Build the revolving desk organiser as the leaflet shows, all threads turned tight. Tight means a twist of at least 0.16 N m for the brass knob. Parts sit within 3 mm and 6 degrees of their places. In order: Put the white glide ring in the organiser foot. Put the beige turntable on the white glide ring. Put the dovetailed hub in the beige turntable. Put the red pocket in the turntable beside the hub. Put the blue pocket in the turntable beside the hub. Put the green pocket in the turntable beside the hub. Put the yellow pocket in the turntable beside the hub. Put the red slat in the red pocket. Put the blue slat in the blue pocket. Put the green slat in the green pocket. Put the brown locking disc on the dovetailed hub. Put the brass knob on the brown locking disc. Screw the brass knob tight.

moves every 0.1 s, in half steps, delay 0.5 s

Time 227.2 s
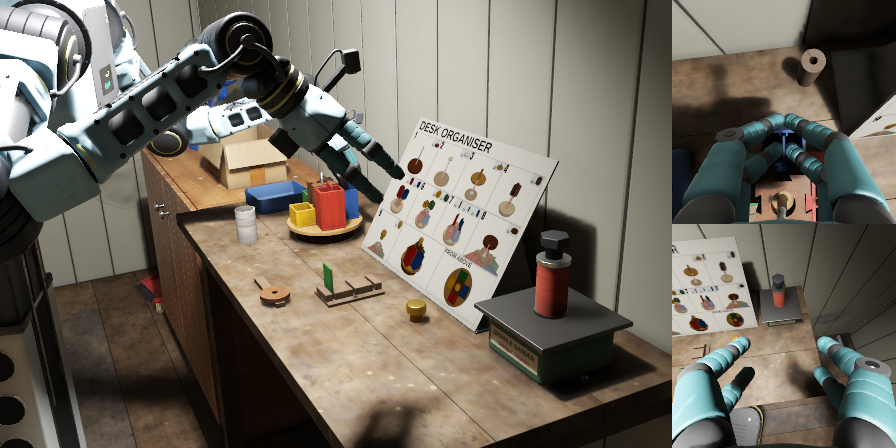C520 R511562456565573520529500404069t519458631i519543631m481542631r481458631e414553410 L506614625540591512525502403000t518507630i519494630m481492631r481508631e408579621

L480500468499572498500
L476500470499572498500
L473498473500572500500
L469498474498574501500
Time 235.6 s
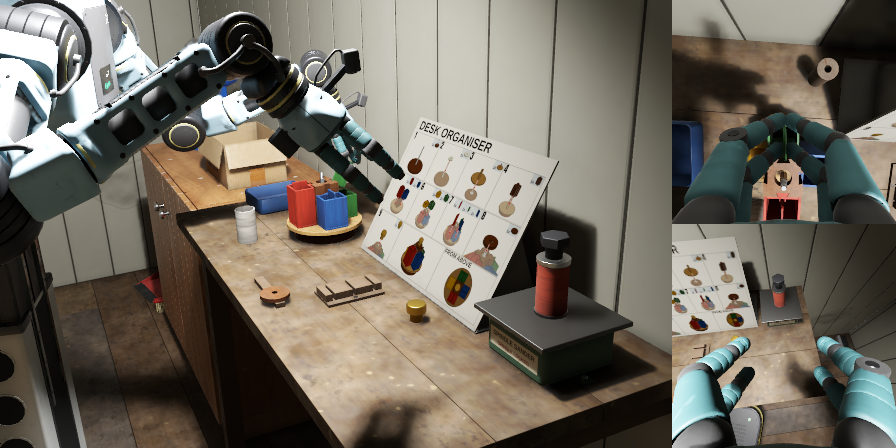C520 R511562456565573520529500404069t519458631i519543631m481542631r481458631e414552410 L504605629525596512546499411000t518508631i519495631m481493632r481509631e418577618

L496500501
L501502504
L506504507
L511506507
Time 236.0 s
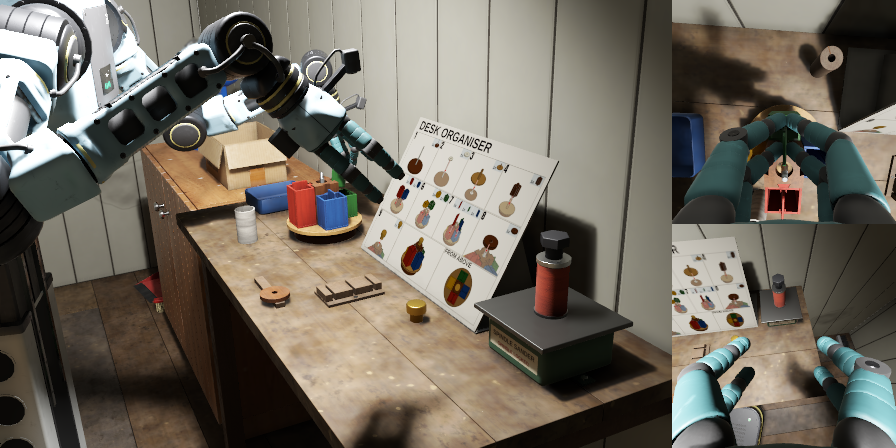C520 R511562456565573520529500404069t519458631i519543631m481542631r481458631e414552410 L502605628521597511546500411000t518509631i519495631m481493632r481509631e418577618

L508508506
L505506503500500500500
hold
hold
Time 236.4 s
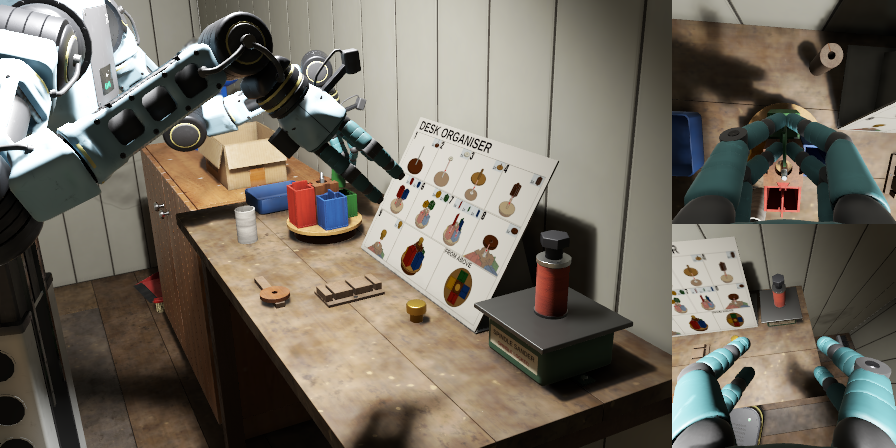C520 R511562456565573520529500404069t519458631i519543631m481542631r481458631e414552410 L502606628520597510546499411000t518508630i519495631m481493632r481509631e418577618

hold
Li500503498
hold
hold
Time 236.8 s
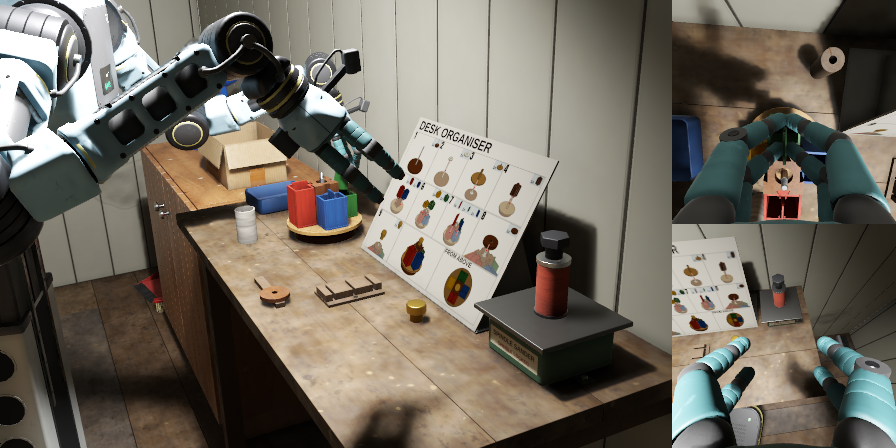C520 R511562456565573520529500404069t519458631i519543631m481542631r481458631e414552410 L504607629520597510546499411000t518508630i519495631m481493632r481509631e420576618

L496500501503500497500
L496500501508502493500
L496500501512502492500
L496500499512502490500
L496500499508502493500
L496502501507502494500
L498502501
